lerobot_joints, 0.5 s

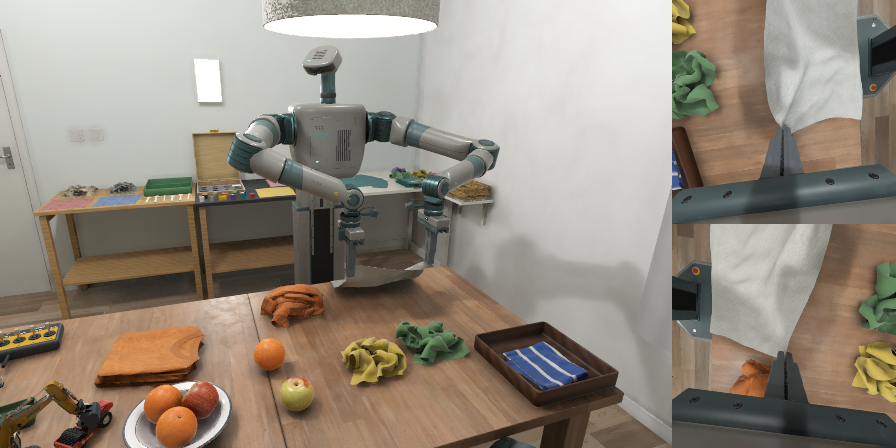R joints 88 21 -113 102 83 -67 -8, 553 -64 131, -1 0 -100, 100 2 -1, 2. L joints 77 43 -94 107 77 -80 -24, 568 219 149, -1 0 -100, -100 -1 1, 2. Torso joints 788. Base. Camera 1727 -461 712, -91 27 -32, 28 96 0
{"right_j1.pos": 88.2, "right_j2.pos": 21.3, "right_j3.pos": -113.4, "right_j4.pos": 102.3, "right_j5.pos": 82.9, "right_j6.pos": -66.7, "right_j7.pos": -8.1, "right_grip.pos": 1, "left_j1.pos": 76.7, "left_j2.pos": 42.7, "left_j3.pos": -94.1, "left_j4.pos": 106.6, "left_j5.pos": 76.9, "left_j6.pos": -80.2, "left_j7.pos": -23.9, "left_grip.pos": 1, "t1.pos": 788.3, "forward.pos": 0.0, "left.pos": 0.0, "turn_left.pos": 0.0}

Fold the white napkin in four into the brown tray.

{"right_j1.pos": 84.8, "right_j2.pos": 18.2, "right_j3.pos": -114.4, "right_j4.pos": 89.9, "right_j5.pos": 84.3, "right_j6.pos": -63.8, "right_j7.pos": -16.8, "right_grip.pos": 0, "left_j1.pos": 74.5, "left_j2.pos": 38.0, "left_j3.pos": -95.5, "left_j4.pos": 93.6, "left_j5.pos": 76.2, "left_j6.pos": -75.7, "left_j7.pos": -31.3, "left_grip.pos": 0, "t1.pos": 785.9, "forward.pos": -0.1, "left.pos": 0.0, "turn_left.pos": 0.0}
